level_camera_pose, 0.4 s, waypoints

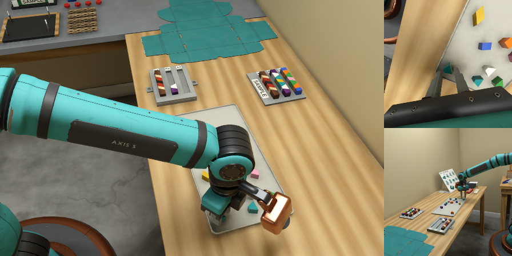R 67 718 405, -1 100 0, 58 0 82, 29. Camera 758, 0 73 69, 100 0 0
R517680351499600500558500582029

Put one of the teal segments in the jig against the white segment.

R516683351
